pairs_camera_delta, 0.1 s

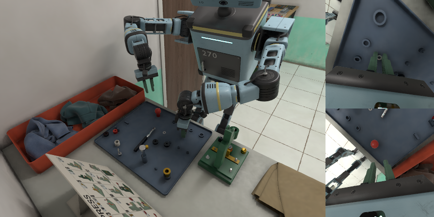R -70 -102 974, 14 81 57, -94 30 -19, 23. L 107 127 910, 4 77 64, -31 62 -72, 14. Base. Camera 701, -5 -77 -64

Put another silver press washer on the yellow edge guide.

R: position x=+0 y=+0 z=+0 rotation rx=+0.1 ry=+0.0 rz=-0.1 | L: position x=+0 y=-4 z=-5 rotation rx=-0.2 ry=-0.1 rz=+0.1 grip=-14 | base forward=+0 left=+0 turn_left=+0.0
